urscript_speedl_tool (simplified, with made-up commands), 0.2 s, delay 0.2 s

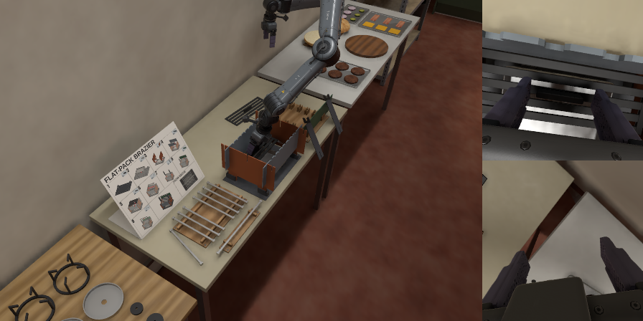R 155 1156 2175, 0 100 0, -28 0 96, 94. L 60 1284 1427, -25 95 17, 56 0 83, 78. Base. Camera 1389, 0 69 72, 100 0 0

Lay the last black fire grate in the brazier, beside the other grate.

right: speedl(in_tool([0.000, 0.000, 0.000, 0.00, 0.00, 0.00]), a=5)
right: rq_move(0)
left: speedl(in_tool([0.102, 0.016, -0.211, 0.00, 0.00, 0.00]), a=5)
left: rq_move(44)
set_base([0.000, 0.000, 0.00])
